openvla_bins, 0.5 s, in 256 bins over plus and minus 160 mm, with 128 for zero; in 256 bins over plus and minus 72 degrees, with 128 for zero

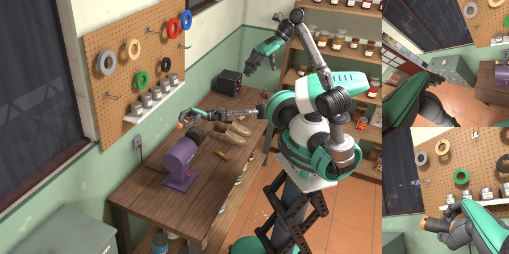R -40 -25 1720, -74 63 -22, -66 -74 10, 24, tips 13 25 124, 22 64 125, 4 63 125, -10 43 56, -22 42 51. L 263 -218 1241, -2 82 57, 95 -16 26, 96, tips 15 12 123, 21 -106 124, 4 -106 125, -13 -107 122, -28 -104 102. Camera 1408, 2 -82 -57

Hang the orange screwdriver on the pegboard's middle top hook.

116 19 121 114 156 150 22 128 128 128 128 128 128 128 128 128 128 128 128 128 128 128 128 128 128 128 128 128 255 128 128 128 128 128 128 128 128 128 128 128 128 128 128 128
